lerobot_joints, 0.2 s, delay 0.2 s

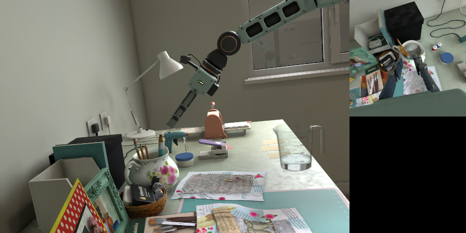R joints -1 27 -5 85 -2 26 1, 748 -48 242, 67 -8 -74, -6 -100 6, 36. Torso joints 218. Camera 583 930 450, 16 -97 -20, -98 -14 -13
{"j1.pos": -1.0, "j2.pos": 27.2, "j3.pos": -5.1, "j4.pos": 84.7, "j5.pos": -1.8, "j6.pos": 26.1, "j7.pos": 0.9, "grip.pos": 26, "t1.pos": 217.9}

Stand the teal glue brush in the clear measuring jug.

{"j1.pos": -2.4, "j2.pos": 28.3, "j3.pos": -6.4, "j4.pos": 86.3, "j5.pos": -2.7, "j6.pos": 18.6, "j7.pos": 2.5, "grip.pos": 26, "t1.pos": 217.9}
